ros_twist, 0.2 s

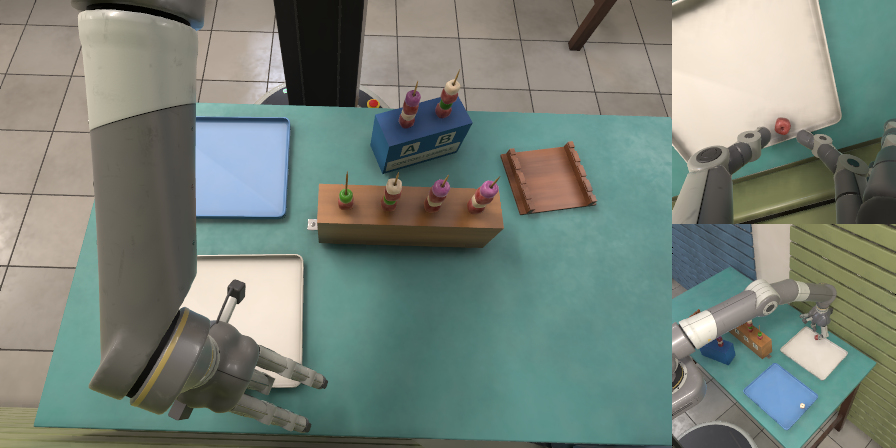R 797 38 859, 1 5 -100, 21 98 5, 34, tips 0 -30 176, 30 125 157, 0 27 178, -30 124 157. Base. Camera 797 184 1512, -36 -5 -93, -17 98 1

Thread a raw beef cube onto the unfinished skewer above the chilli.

twist: {linear: {x: -0.002, y: 0.007, z: -0.071}, angular: {x: 0.03, y: -0.04, z: 0.01}}
gripper: {position: 0.034}
thumb: {thumb_x: 0.000, thumb_y: 0.000, thumb_z: 0.000}
index: {index_x: 0.000, index_y: 0.000, index_z: 0.000}
middle: {middle_x: 0.000, middle_y: 0.000, middle_z: 0.000}
ring: {ring_x: 0.000, ring_y: 0.000, ring_z: 0.000}
cmd_vel: {linear: {x: 0.000, y: 0.000}, angular: {z: 0.00}}
